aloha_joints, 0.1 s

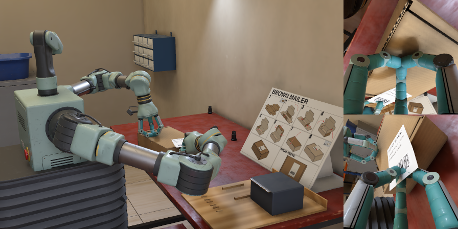R joints 69 49 -76 102 -62 46 -73, 506 -53 79, 8 93 -36, -3 -35 -93, 0, tips 0 -8 147, 6 5 146, -6 4 146. L joints 94 41 -86 118 -122 103 109, 460 141 72, 14 -13 -98, 45 89 -6, 0, tips 0 8 132, 6 -3 132, -7 -3 133. Torso joints 181. Base. Camera -215 -1323 604, 45 85 -26, 88 -47 -3
[1.647, 0.722, -1.501, 2.064, -2.135, 1.795, 1.896, 0.00, 0.000, 0.008, 0.132, 0.006, -0.003, 0.132, -0.007, -0.003, 0.133, 1.198, 0.851, -1.320, 1.784, -1.075, 0.795, -1.269, 0.00, 0.000, -0.008, 0.147, 0.006, 0.005, 0.146, -0.006, 0.004, 0.146, 0.181, 0.000, 0.000, 0.000]

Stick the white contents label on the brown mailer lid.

[1.644, 0.724, -1.504, 2.066, -2.139, 1.792, 1.897, 0.00, 0.000, 0.006, 0.132, 0.005, 0.000, 0.130, -0.003, -0.001, 0.131, 1.227, 0.853, -1.322, 1.796, -1.082, 0.799, -1.234, 0.00, 0.000, 0.005, 0.141, -0.007, -0.004, 0.138, 0.006, -0.004, 0.138, 0.181, 0.000, 0.000, 0.000]
